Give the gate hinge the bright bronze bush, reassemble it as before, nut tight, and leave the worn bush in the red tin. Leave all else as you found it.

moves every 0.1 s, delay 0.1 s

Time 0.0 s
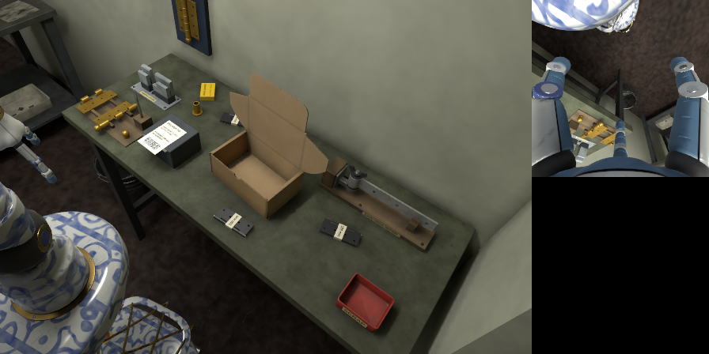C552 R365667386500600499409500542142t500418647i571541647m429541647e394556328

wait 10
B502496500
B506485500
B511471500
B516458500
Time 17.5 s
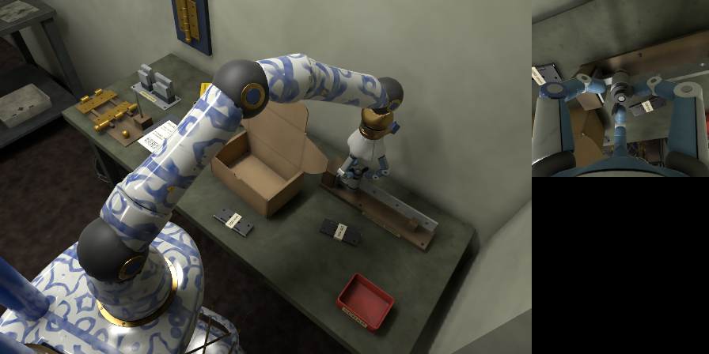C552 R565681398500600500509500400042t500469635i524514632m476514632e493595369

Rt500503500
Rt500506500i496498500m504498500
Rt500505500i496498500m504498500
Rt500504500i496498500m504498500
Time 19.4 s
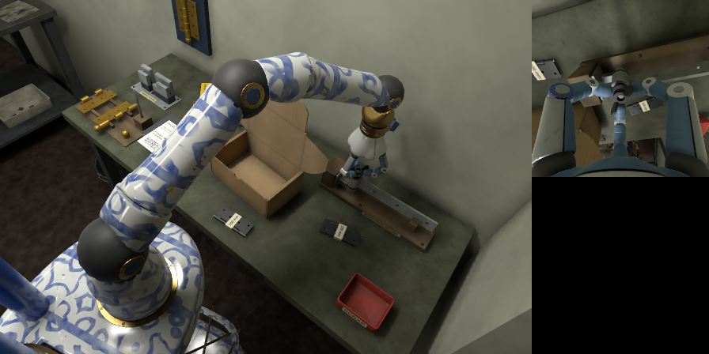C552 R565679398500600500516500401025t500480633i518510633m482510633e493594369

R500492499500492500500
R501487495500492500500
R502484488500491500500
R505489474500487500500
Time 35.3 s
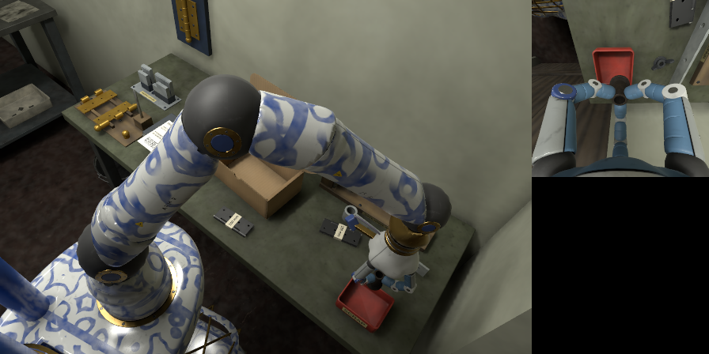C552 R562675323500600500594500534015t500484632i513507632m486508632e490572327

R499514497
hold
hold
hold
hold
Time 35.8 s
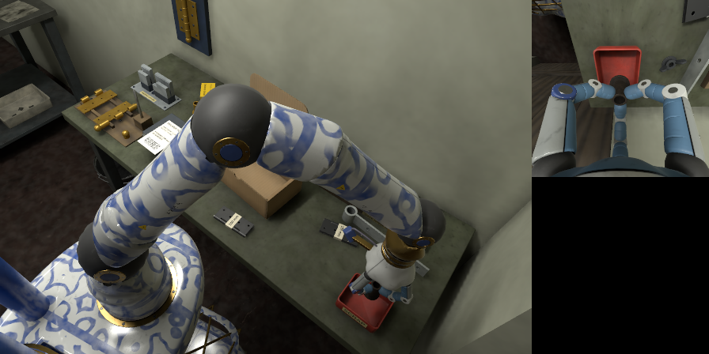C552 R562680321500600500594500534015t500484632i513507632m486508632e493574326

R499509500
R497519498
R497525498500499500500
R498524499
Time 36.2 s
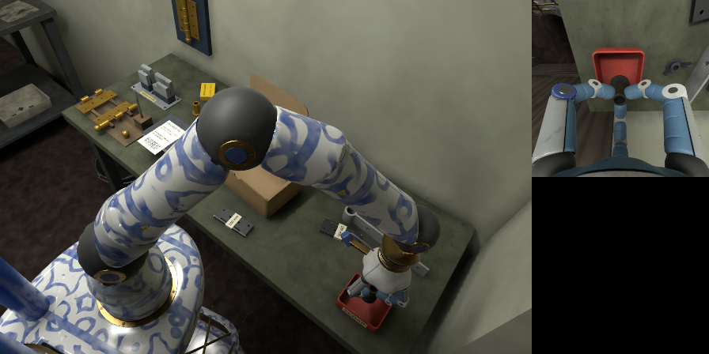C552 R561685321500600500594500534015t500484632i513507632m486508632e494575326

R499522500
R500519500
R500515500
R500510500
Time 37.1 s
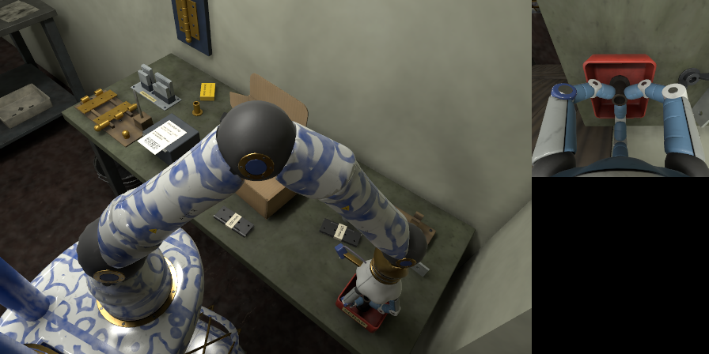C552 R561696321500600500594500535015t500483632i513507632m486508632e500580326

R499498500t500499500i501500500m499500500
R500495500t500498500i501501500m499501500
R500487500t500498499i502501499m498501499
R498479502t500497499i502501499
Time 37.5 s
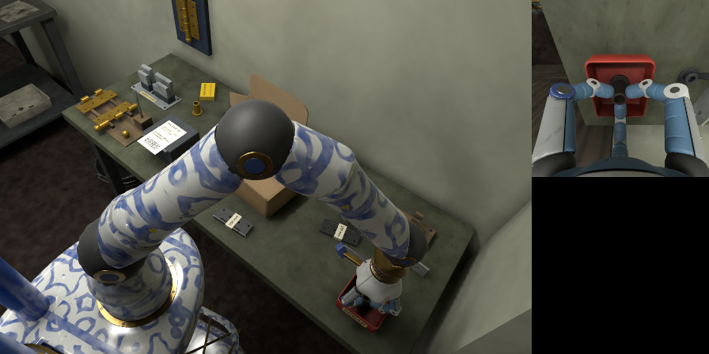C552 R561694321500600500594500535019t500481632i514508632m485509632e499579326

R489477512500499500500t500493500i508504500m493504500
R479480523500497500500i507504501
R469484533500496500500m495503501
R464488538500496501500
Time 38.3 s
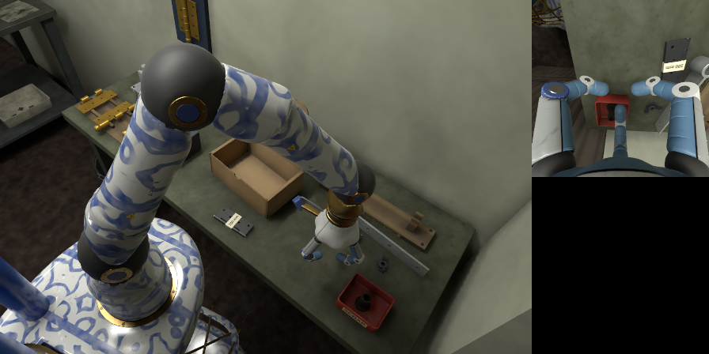C552 R538681344500600500590500543035t500474632i522513632m478513632e479566332

R462490540501495501500
R462490541501495500500
R462489541500495500500
R462489541500495501500
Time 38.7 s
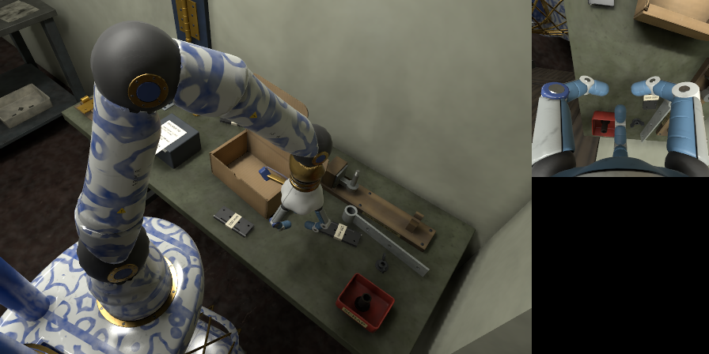C552 R522677360501600500587499549035t500474632i522513632m478513632e467561334

R462490541501496501500
R463490541501496501500
R463491541500495501500
R463491542500495501500
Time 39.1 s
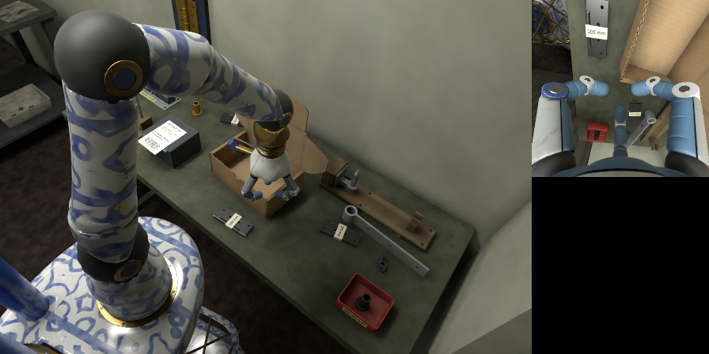C552 R505672377501600500583499555035t500474632i522513632m478513632e458559335

R463491543501495501500
R464492543501495501500
R464493543501495501500
R465493544501496501500
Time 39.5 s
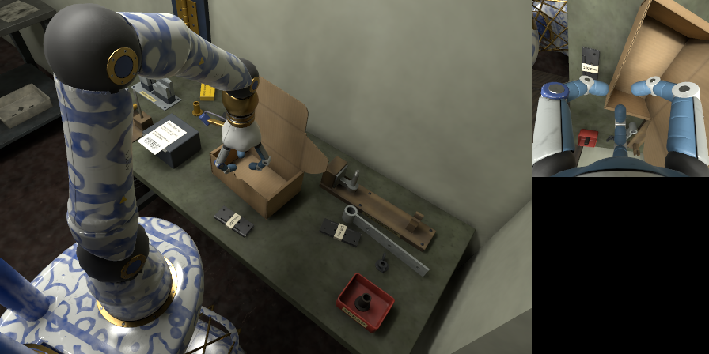C552 R489669395500600499579500561035t500474632i522513632m478513632e454559338

R465494544501496500500
R466495545500495500500
R467496546500495501500
R468498547501495501500
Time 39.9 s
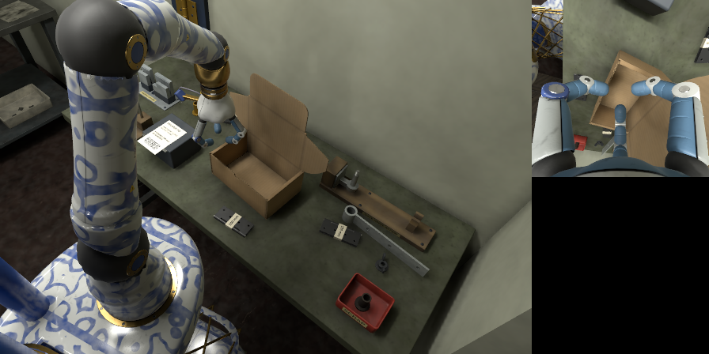C552 R474666414501600499575500566035t500474632i522513632m478513632e454561346

R470500547501495500500
R471502548501495500500
R473504549501495500500e504519536
R475506551501495501500
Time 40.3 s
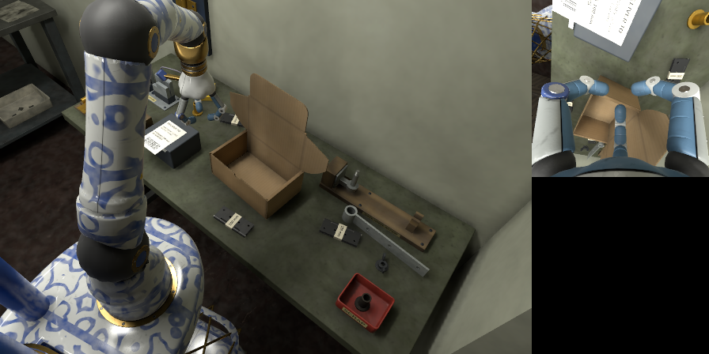C552 R461667434501600499570500572035t500474632i522513632m478513632e454566359

R480510551501496501500
R483513551501496500500
R487517551501495500500
R491519549501495500500
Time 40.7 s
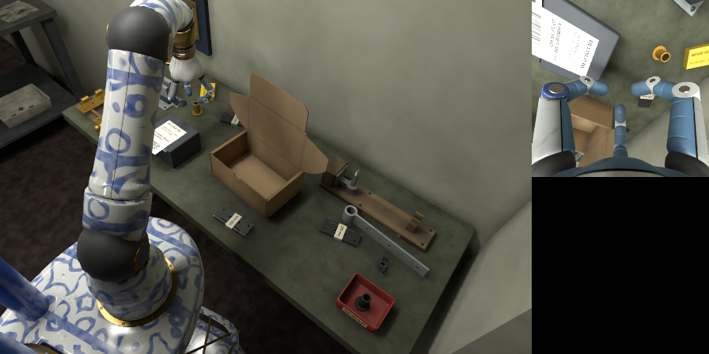C552 R452671455500600499565501576035t500474632i522513632m478513632e454578377

R497521544502496500500
R500520537502496500500
R502517529
R502513522501498499500
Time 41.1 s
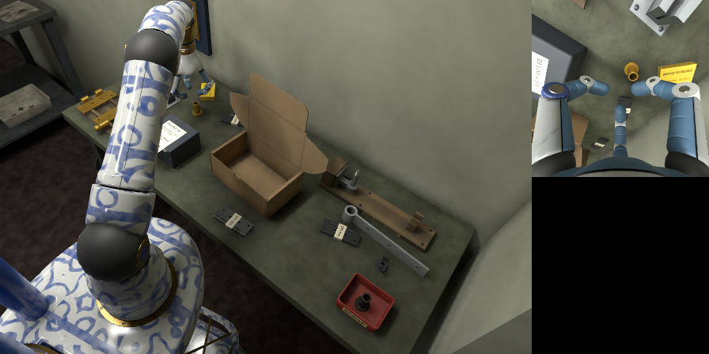C552 R450679472499600499560501580035t500474632i522513632m478513632e453596392

R502507513
R502502505501499500500
R501500500
hold
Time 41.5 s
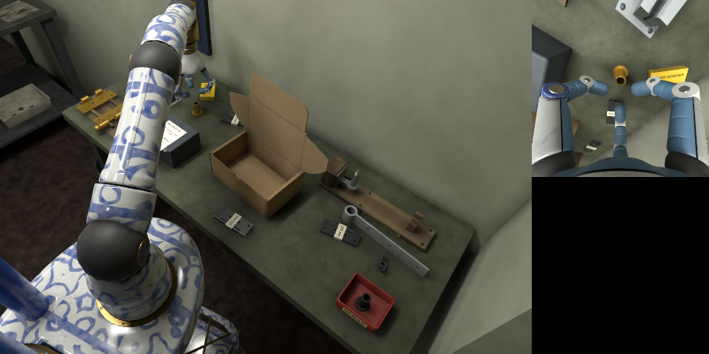C552 R450682477500600500559500581035t500474632i522513632m478513632e451605397

R500501500
R501510500
R502520500
R502526500
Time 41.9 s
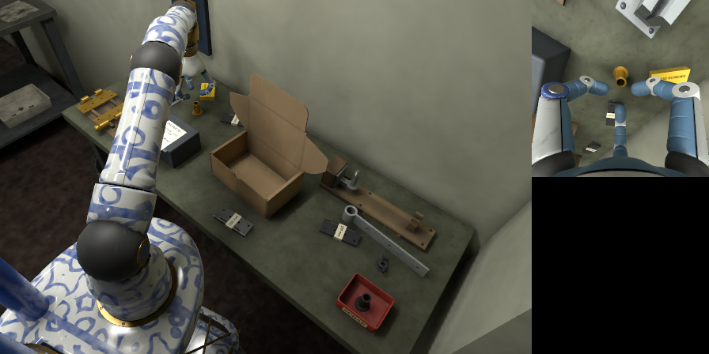C552 R450685477500600500559500581035t500474632i522513632m478513632e452605397

R501526500
R501522500
R500516500
R500509499
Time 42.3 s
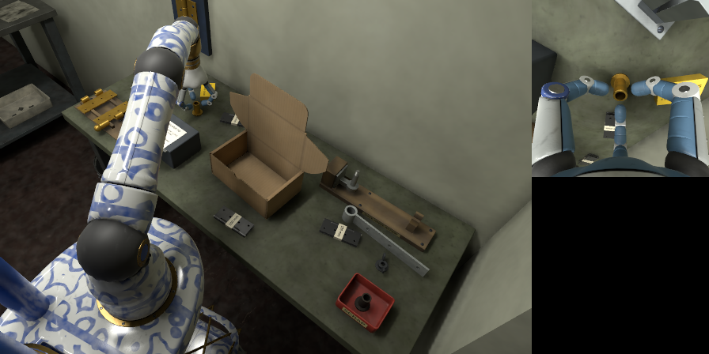C552 R451695477500600500559500581035t500474632i522513632m478513632e452609399

R500503500
hold
hold
Rt500504500i498499500m502499500
Rt500506500i496498500m504498500
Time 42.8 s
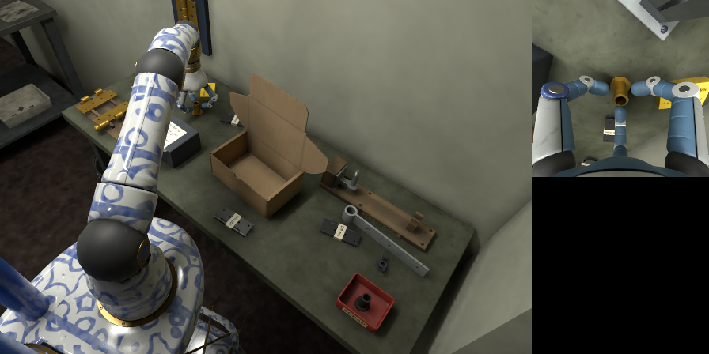C552 R451697477500600500559500581035t500474632i522513632m478513632e452610399

hold
Rt500504500i496498500m504498500
Ri496498500m504497500
Rt500502500i496498500m504497500
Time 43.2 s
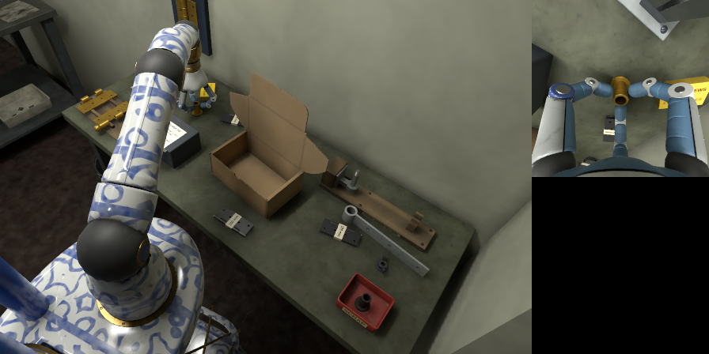C552 R451697477500600500559500581025t500480632i518510633m482511632e452610399

Rt500503500i496497500m504497500
Rt500503500i496497500m504498500
Rt500504500i499500500m500501500
Rt500501499i497499498m503499498
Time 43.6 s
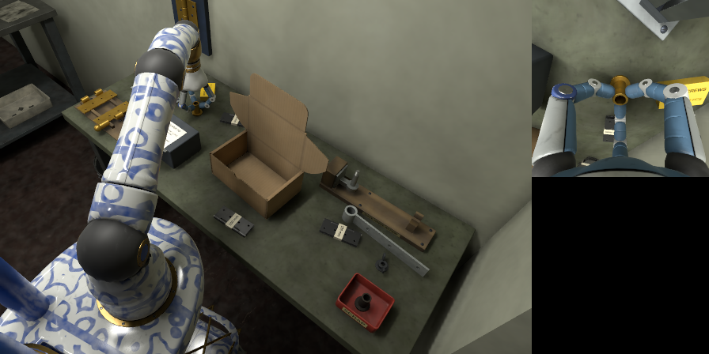C552 R451696477500600500559500581018t500483633i514508633m485508633e452610399

Rt500504497i492496494m508495494
Rt500507494i487492490m513492490
R500498500t500508494i487492490m513492490
R500490499t500508495i488493492m512493492
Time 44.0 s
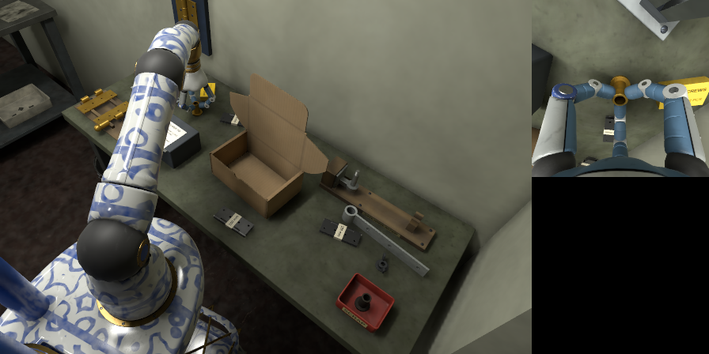C552 R451697477500600500559500581015t500484631i513507632m486507631e452610399

R501481499
R505470497500501500500
R509461494500502500500
R515455490500504500500
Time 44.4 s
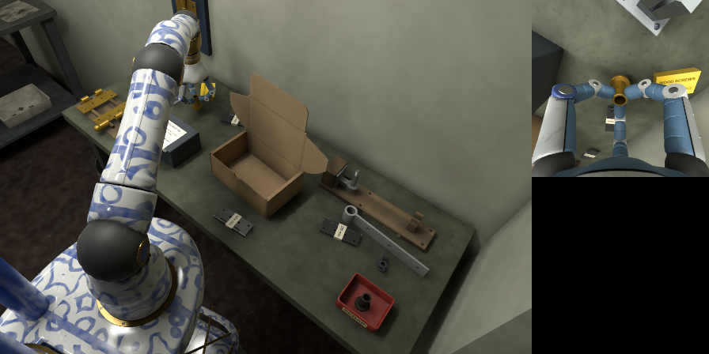C552 R452687476500600500560500580015t500484632i513507632m487507632e452606397

R519452487500504500500
R522452486499505500500
R524452485499505500500
R526454483499505500500
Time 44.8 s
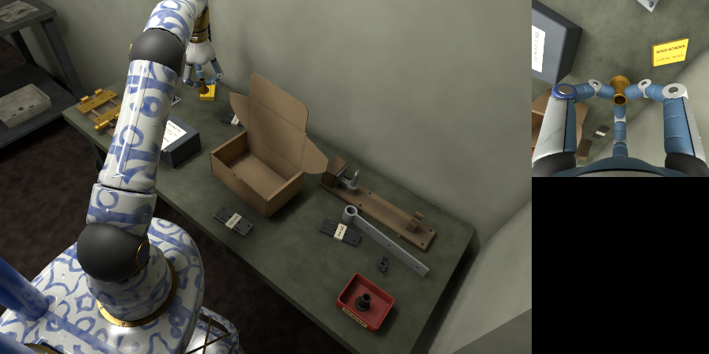C552 R460667471500600500565500576015t500484632i513507632m487507632e455595391

R528455482500505500500
R529457481500505500500
R530459480499504500500
R532461479499505500500
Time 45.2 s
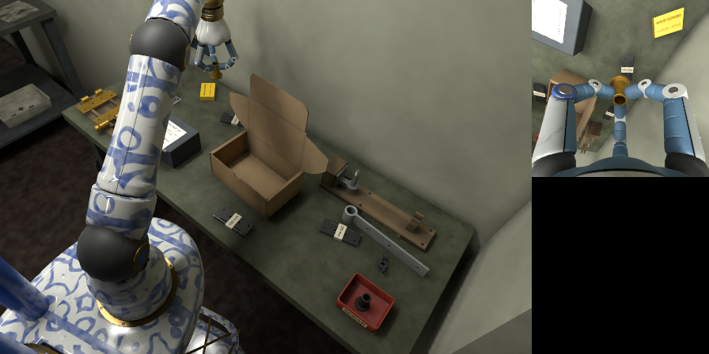C552 R472649464500600501570500571015t500484632i513507632m487507632e459587384

R534463478500505500500
R536466476500505500500
R538468475499505500500
R539472474499505500500
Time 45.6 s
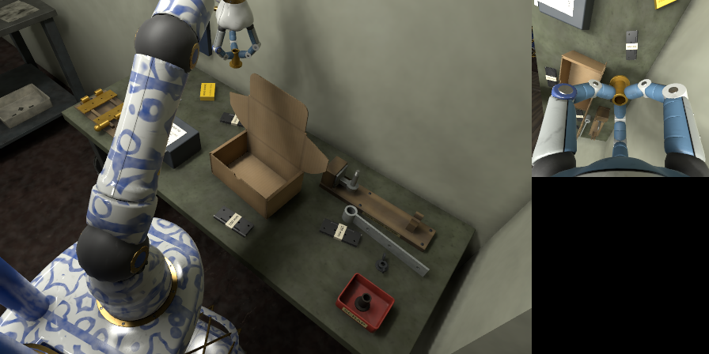C552 R487633454500600501575500566015t500484632i513507632m487507632e464581377

R540475472499504499500
R542480471500504499500
R543484471500505500500
R544489470499505500500
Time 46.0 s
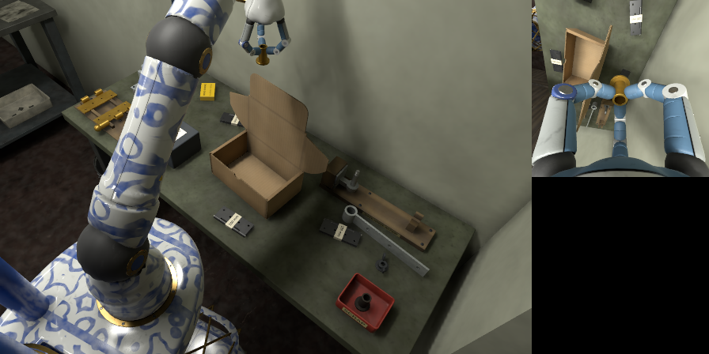C552 R505624443500600501579500561015t500484632i513507632m487507632e470579371

R545493469499505500500e521502487
R545499468500505500500e521502485
R545504468500505499500e518502486
R543510469499505499500e516502487
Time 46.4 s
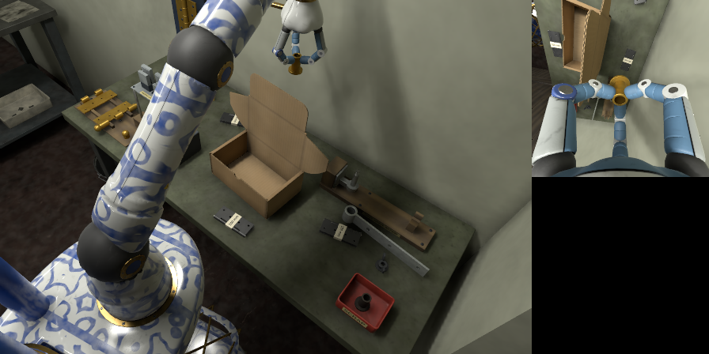C552 R524622430499600501584500555015t500484632i513507632m487507632e478579366

R542515470499505500500
R541521470500505500500
R538526471500504500500
R535530472500504499500
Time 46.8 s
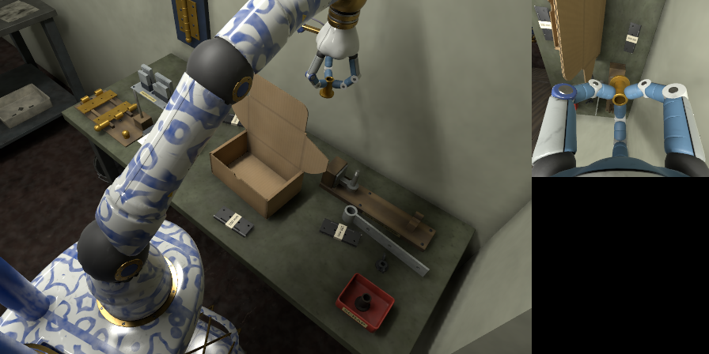C552 R542629418499600500587500549015t500484632i513507632m487507632e486581361

R533534473500505499500
R530537475500505499500
R527540477500505500500
R522543480500505500500
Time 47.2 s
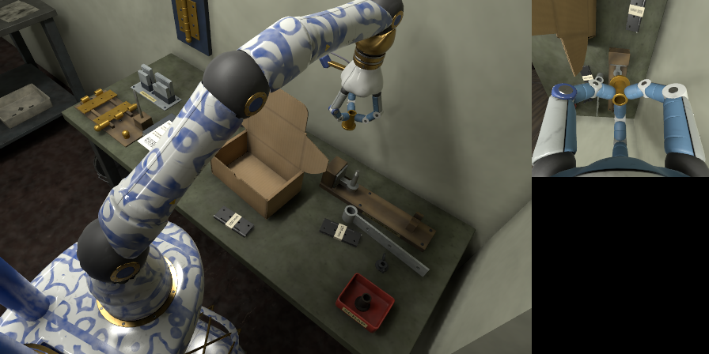C552 R556644407500600500590500543015t500484632i513507632m487507632e492582356

R519542483500504499500
R514538486500504499500
R510533489500503500500
R508527491500503500500
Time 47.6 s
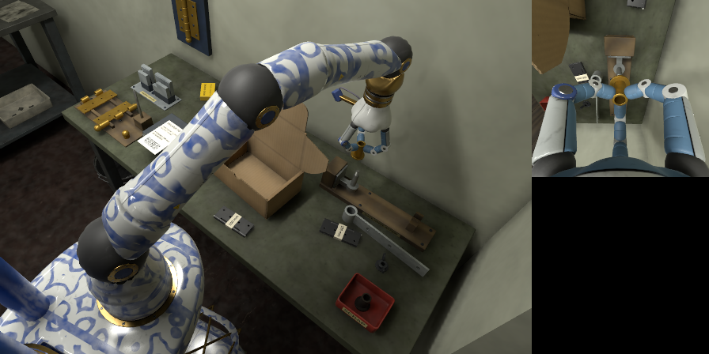C552 R563662400500600500593500537015t500484632i513507632m487507632e497586354

R506520493
R503511496500501499500
hold
hold
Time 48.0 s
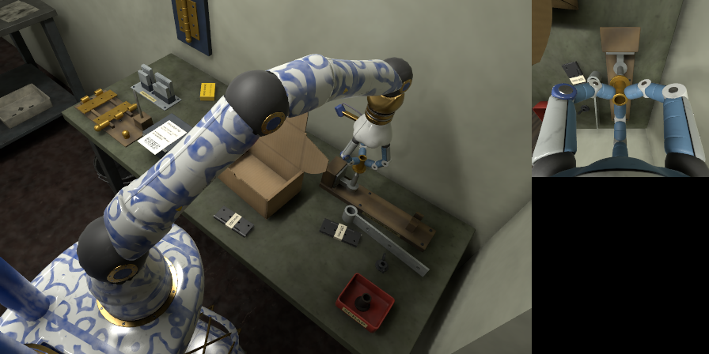C552 R565669398500600500594500535015t500484632i513507632m487507632e499588353

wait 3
R500503501
R500508501
R500512500
R500514500
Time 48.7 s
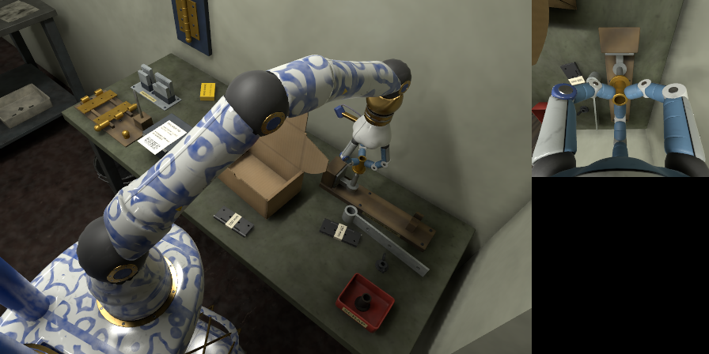C552 R565671398500600500594500535015t500484632i513507632m487507632e499589354

R500516500
R500519500
R500521500
R500521500
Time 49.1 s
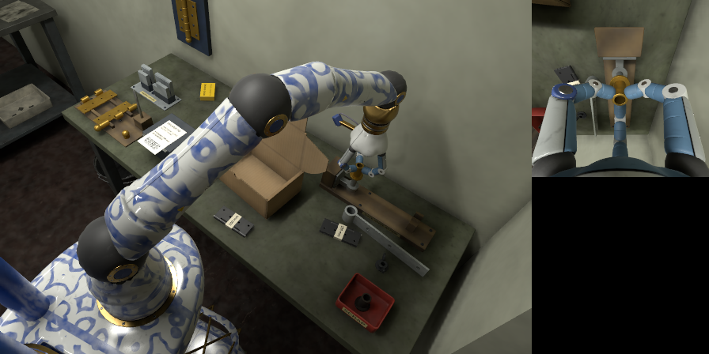C552 R565678398500600500594500535015t500484632i513507632m487507632e501591355

R500518500
R499515500
R499508500
R500502500
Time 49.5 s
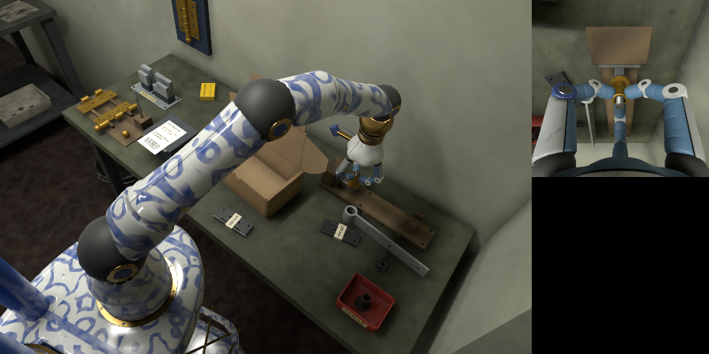C552 R565686398500600500594500535015t500484632i513507632m486507632e502593356

hold
Rt500508494i487495491
R500500500t500506496i490496494m509495494
R500495500t500502499i496498498m503498498
R500489500t500499500i501500500m499500500
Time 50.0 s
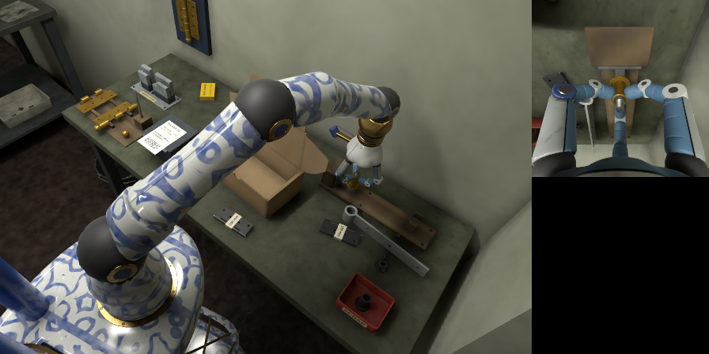C552 R565686398500600500594500535015t500484631i513507632m486507632e502594356

R500480500500498500500t500498500i501500500m499501500
R501476498500496500500t500498500i502501500m499501500
R504477487500492500500t500498500m499501500
R508481473500488500500t500495500i505503500m495503500
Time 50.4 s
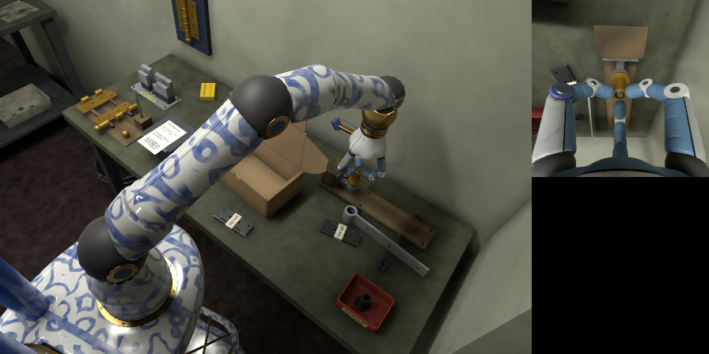C552 R566678397500600500592499539019t500481632i515508632m485508632e501591354

R513490459500486501500t500494500i506504500m494504500
R516498451499485501500
R517502448499485500500i503502500
R515504450500485500500
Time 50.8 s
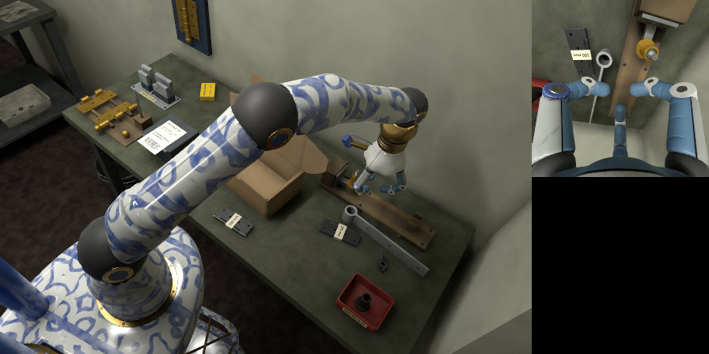C552 R572675380500600500582500557032t500476632i521512632m479512632e502588346

R513512459500488500500t500500501e509503476
R510521470499492500500t500500501
R505524484499495500500
R502522493
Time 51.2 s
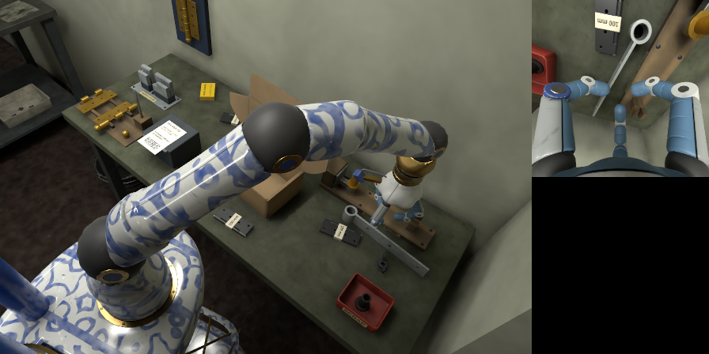C552 R577681364500600500572500569033t500475633i521512632m479512632e506588336

R500513498
hold
hold
hold
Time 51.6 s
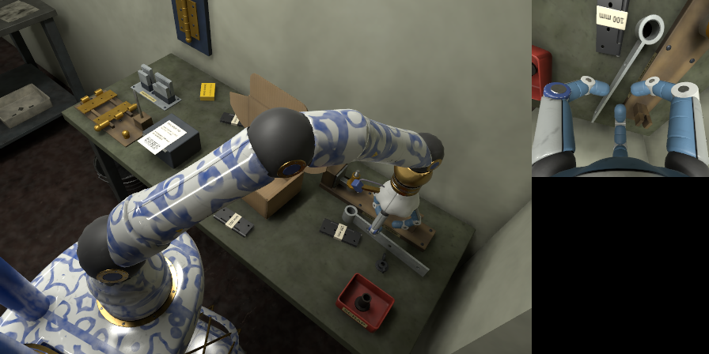C552 R577686363500600500572500570033t500475633i521512632m479512632e508591336

R501509500
R500519501
R500524501
R500523501
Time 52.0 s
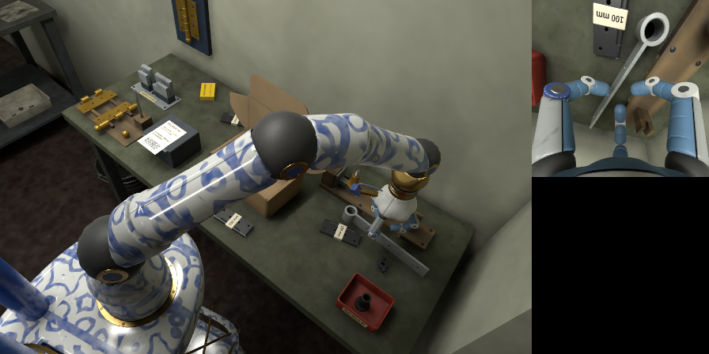C552 R577691364500600500572500570033t500475633i521512632m479512632e509592336

R500520500
R500516500
R499509500
hold
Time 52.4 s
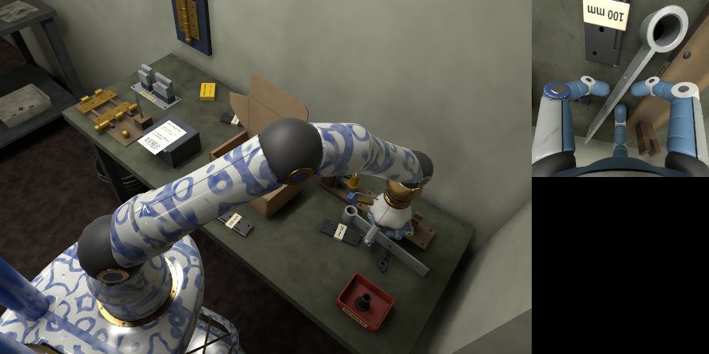C552 R577699364500600500572501570033t500475633i521512632m479512632e511596337

hold
hold
Rt500503500i498499500m502499500
Rt500505500i496498500m504498500
Rt500505500
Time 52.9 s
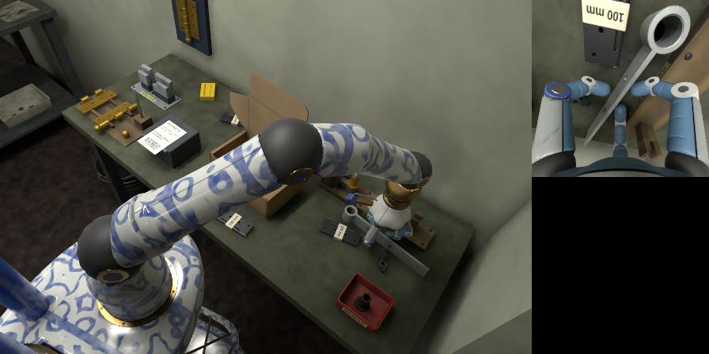C552 R577699364500600500572500570031t500477633i521512632m479512632e511596337

Rt500504500i496498500m504498500
Rt500503500i496498500m504498500
Rt500503500i496498500m504498500
Rt500504500i496497500m504498500
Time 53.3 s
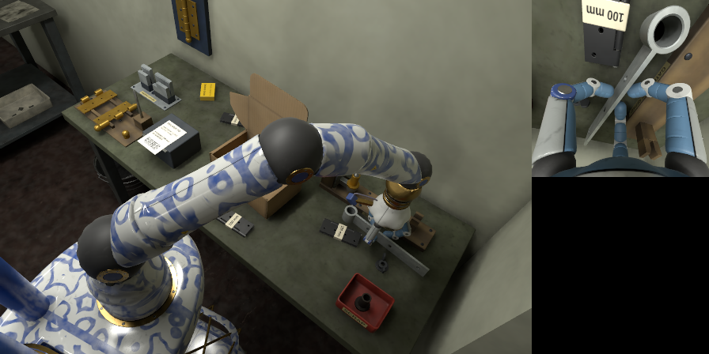C552 R577699364500600500572500570021t500482633i516509632m484509632e511596337

Rt500504500i496497500m504497500
Rt500504500i496497500m504497500
Rt500504500i496498500m504497500
Rt500505500i496498500m504498500
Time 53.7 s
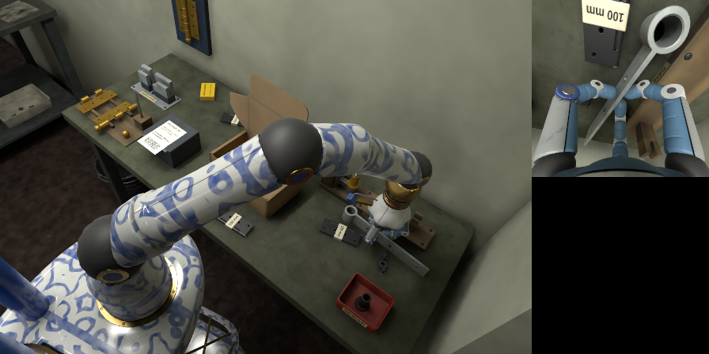C552 R577699364500600500572500570010t500486633i511506633m489506633e511596337

Rt500499500i495498500m504498500
Ri500500499m505497500
Ri501500499
Rt500501499i499499499
